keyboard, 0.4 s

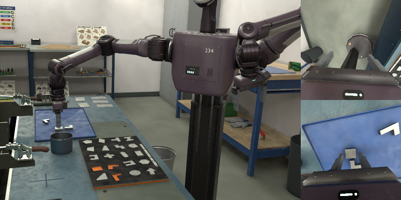R -435 579 1651, 1 100 0, -23 0 97, 48. L 400 340 1297, 17 96 20, -92 23 -32, 110. Base. Camera 621, 1 26 97, 100 -4 0

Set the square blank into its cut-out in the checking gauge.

R> f1
